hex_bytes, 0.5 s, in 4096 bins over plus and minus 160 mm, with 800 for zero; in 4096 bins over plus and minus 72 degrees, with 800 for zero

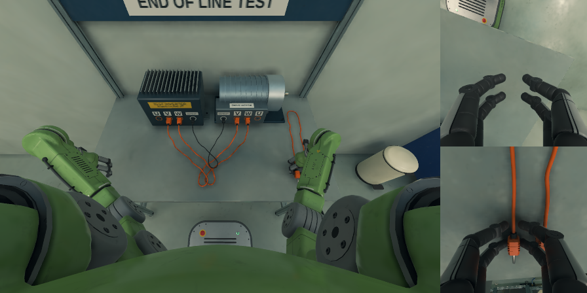R 368 759 297, 0 100 -3, 100 0 -9, 14, tips 18 -15 146, 18 15 147, -18 17 147, -18 -18 147. L -489 664 246, 0 100 0, -95 0 -30, 27, tips 19 22 146, 18 -21 147, -18 -22 147, -18 22 146. Base. Head 0 61. Camera 775, 0 87 49, 100 0 0

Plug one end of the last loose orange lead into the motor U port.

7FE7FC7E5800800800FFF8008FB77E80069B7388006A273880096073F800800800800800800C94800800800800800800800800800800800800800800800800800
